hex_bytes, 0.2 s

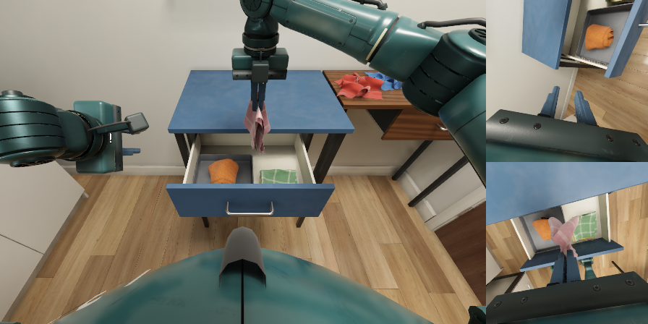R 35 270 430, 1 100 0, 100 -1 -1, 3. L -233 285 317, 1 70 71, 0 71 -70, 30. Base. Head 0 48. Camera 593, 0 74 67, 100 0 0

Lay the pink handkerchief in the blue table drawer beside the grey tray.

800800800800800800F58800800800800800800BAD6BB774801800800
